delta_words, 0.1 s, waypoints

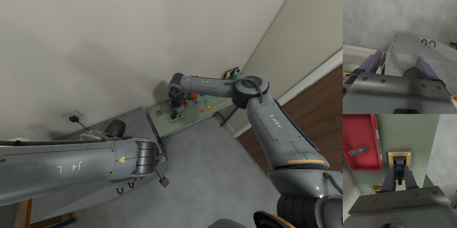R 32 673 408, 0 100 0, 58 0 -81, 26. L -75 575 74, 0 100 0, -90 0 -44, 94. Camera 712, 0 85 52, 100 0 0

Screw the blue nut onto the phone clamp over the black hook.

R up 1 cw 50 close 26 L right 0
